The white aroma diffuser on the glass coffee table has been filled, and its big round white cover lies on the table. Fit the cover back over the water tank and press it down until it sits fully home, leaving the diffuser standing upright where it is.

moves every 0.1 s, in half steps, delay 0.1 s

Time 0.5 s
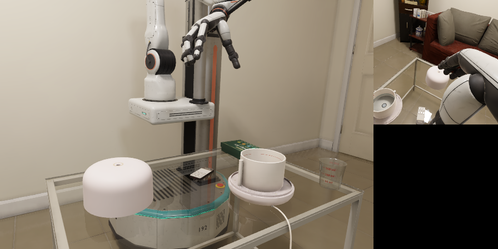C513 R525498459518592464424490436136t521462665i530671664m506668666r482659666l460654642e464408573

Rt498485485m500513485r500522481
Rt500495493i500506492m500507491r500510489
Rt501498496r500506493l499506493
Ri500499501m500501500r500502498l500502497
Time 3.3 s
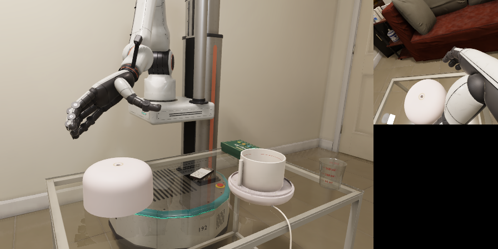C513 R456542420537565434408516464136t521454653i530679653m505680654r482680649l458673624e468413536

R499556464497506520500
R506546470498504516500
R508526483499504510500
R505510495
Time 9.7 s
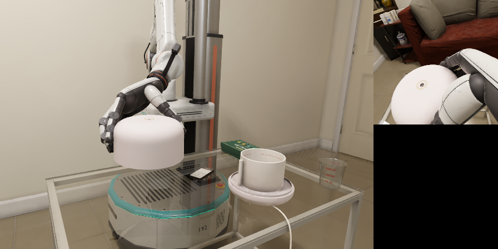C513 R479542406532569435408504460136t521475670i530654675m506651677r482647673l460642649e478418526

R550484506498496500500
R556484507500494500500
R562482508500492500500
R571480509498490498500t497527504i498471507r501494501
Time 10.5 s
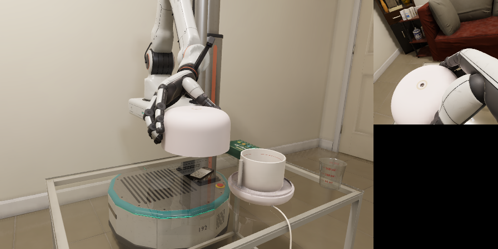C513 R510536410540568439414504448136t521475670i530653675m505650677r482646673l460642649e486416531

R597496512498484498500
R597498510498484498500
R599500511498484498500
R595504512500486498500t497526504i498471507
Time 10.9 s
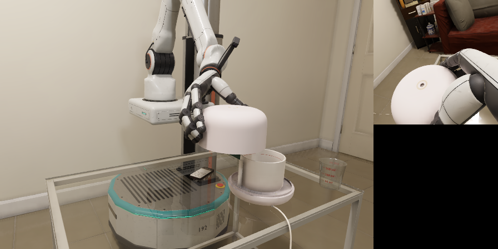C513 R532536412547567443420504440136t521475670i530653675m505650677r482646673l460642649e492418531

R587514511500488498500
R571530509498492498500
R546550506
R520562503500498498500
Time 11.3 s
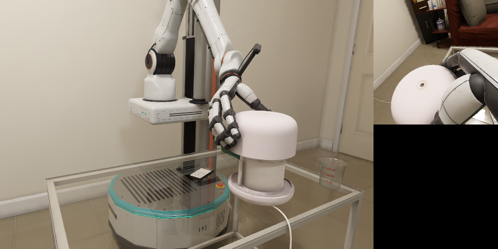C513 R548543414550567445424504435136t521474670i530653675m505650677r482646673l460642649e500423527

R504560502
R498554502
R496544501
R496538501
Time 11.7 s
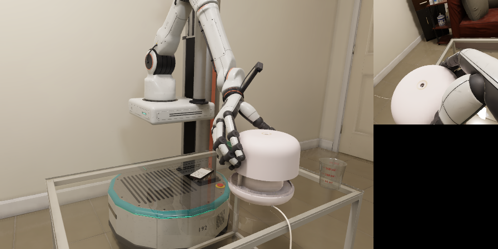C513 R549555414551567446424505435136t521474670i530653675m505650677r482646673l460642649e505429520

R498528502t497525504m502479502r502494501
R498520502
R498508502
hold
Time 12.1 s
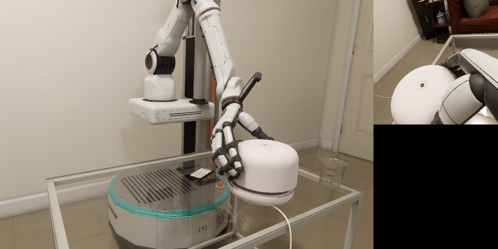C513 R549560414551567446424505435136t521474670i530653675m506650678r483646673l460642649e507432517

hold
hold
hold
hold
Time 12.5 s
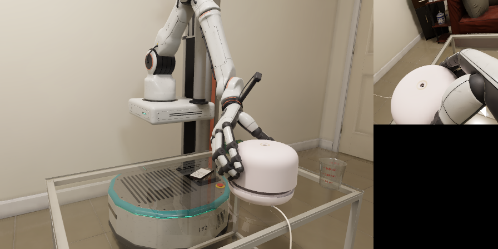C513 R549560414551567446424505435136t521474670i530653675m506650678r483646673l460642649e507432518

R498498500
Rt498524504r501493501
hold
R498498502
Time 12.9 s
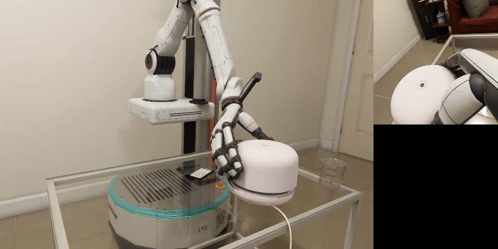C513 R549560414551567446424505435136t522474670i530653675m506650678r483645673l460642649e507432517

hold
hold
R494502501
R490506501
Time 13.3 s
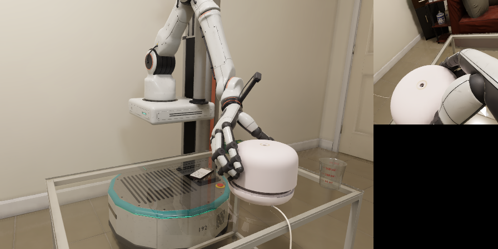C513 R548560414551567446424505435136t522474670i530653675m506649678r483645673l460642649e507432517

R492510501t496524504
R498510500
R500512500
R500510502
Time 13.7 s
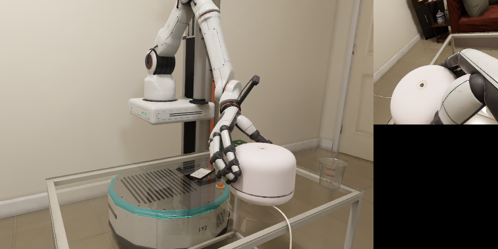C513 R548563414551567446424505435136t522474670i530652675m506649678r483645673l460642649e508433516

R498510502
R498514502
R500516502
R500520502
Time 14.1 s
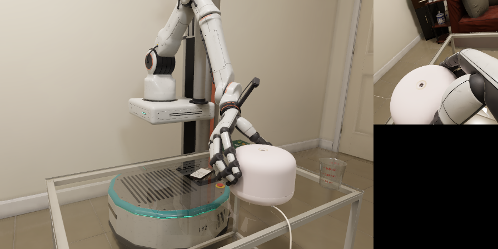C513 R547564414550566445424503435136t524473670i531652675m507649678r483645673l460642649e508434515

Rt494524504i496472506m500481501r500493502
Rt499535506i498476506m499483501r499495501
hold
hold
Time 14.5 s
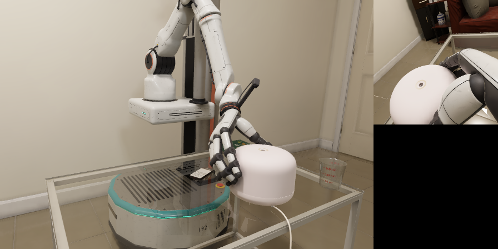C513 R547564414550566445425503434136t526473670i532652675m507649678r483644673l460642649e508434515

R500512500
R500506500t504529506i498482505m499488501r500497501
R500504500t497509503i499494502m500496501r500499500
Rt500499500i501500500m500501500r500501500
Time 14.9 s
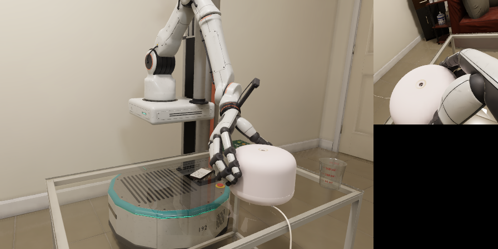C513 R547564414550567445424503435136t528473670i531654675m506650677r483644673l460642649e508434515

Rt498498499i501500500r500501500l500501499
Rt500498498i500501499m500502499r500502500l500502499
Rt499499498i499501499m500502499r500503500l500503499
Rt499497497i499508495m500507496r500507498l500507496
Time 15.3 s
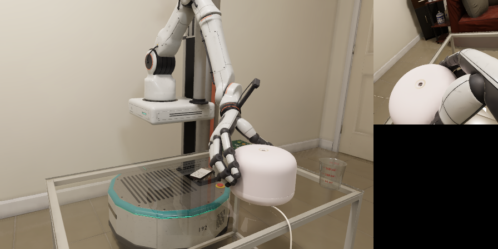C513 R548565414551567445424504435136t526470668i532655674m507652677r483647673l460644647e508434515

Rt500491494i499513491m500512491r500515492l500515489
Rt497491494i499512490m499517487r500520487l499522484
Rt495494496i499508493m499512491r500515490
Rt496500499m499507495r500510493l499512490
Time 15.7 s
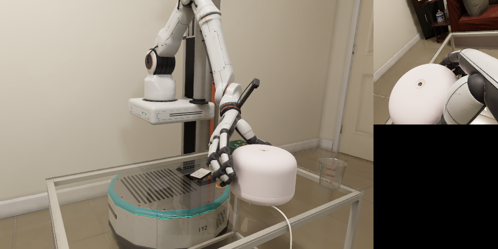C513 R548565414551567445424504435136t523461662i531668664m506668665r483666661l460663635e508434515

hold
R498496502t500497499i499504497m500504497r500506495l499505495
R493488507t501492491i499509491m500509491r500508492l498507493
R488476513t501491491i500509491m500509491r500508492
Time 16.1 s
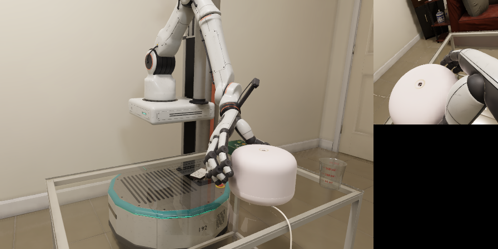C513 R547564415551567446424505435136t522461662i530673660m505673661r483674656l459669628e508433516

R482462518r500507493l498506493
R479450522
R472438529
R470430532
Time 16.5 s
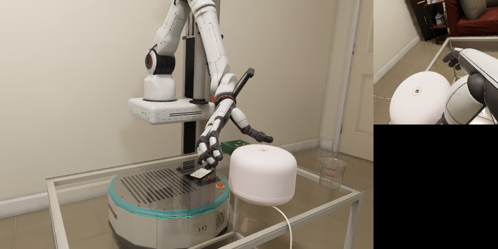C513 R543554420551567445424504435136t521453653i530679653m505679654r483681649l458673624e502425523

R470432532
R470438530
R475448525
R482460518
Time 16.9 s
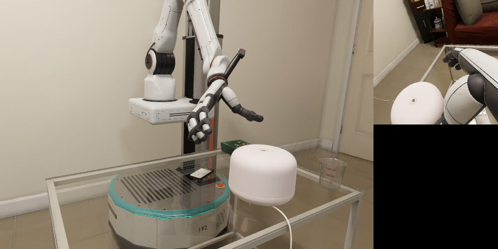C513 R537540426551567445424505435136t522453653i530679653m505680654r483681649l458673624e493416535

R491478509
R496492503
hold
hold
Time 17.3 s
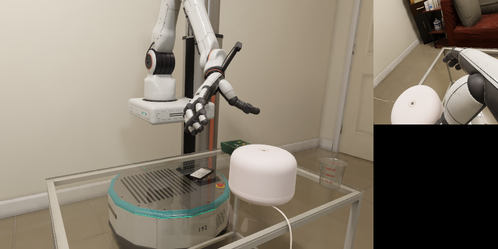C513 R535538427551567446424505435136t522453653i530679653m505680654r483681649l458673624e491415538

hold
hold
hold
hold
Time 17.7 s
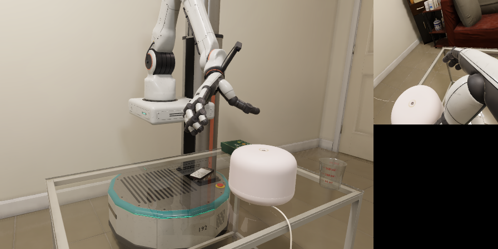C513 R535538427551567446424505435136t522453653i530679653m505680654r483681649l458673624e491415538

hold
hold
hold
hold
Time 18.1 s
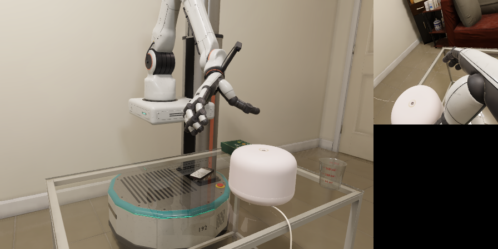C513 R535538427551567446424505435136t522453653i530679653m505680654r483681649l458673624e491415538

hold
hold
hold
hold
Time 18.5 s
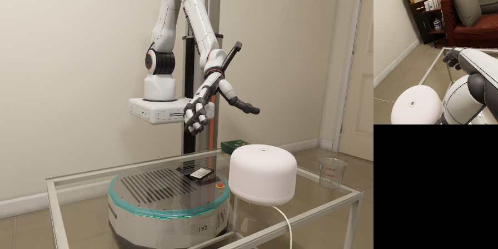C513 R535538427551567446424505435136t522453653i530679653m505680654r483681649l458673624e491415538

done
